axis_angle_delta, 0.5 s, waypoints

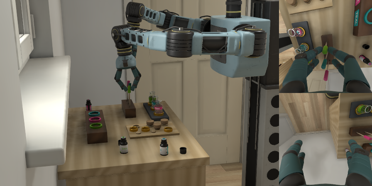R 468 -234 201, 17 -1 -99, 9 100 0, 112, tips 19 -66 131, 19 66 131, -19 66 131, -19 -66 131. L 503 13 122, -8 3 -100, 99 -13 -8, 11, tips 19 13 131, 19 -15 133, -19 -26 131, -19 26 131. Base. Camera 684 1572 522, -14 -95 -26, -99 15 -3

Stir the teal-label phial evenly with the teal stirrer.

right position: 0.0 0.0 0.0
left position: -0.5 -1.4 4.9; rotation: -0.15 -0.99 0.00 5.8; gripper: 3.3; thumb: 0.0 1.1 0.0; index: 0.0 -1.1 -0.1; middle: 0.0 0.1 0.0; ring: 0.0 -0.1 0.0
base: 0.0 0.0 0.0
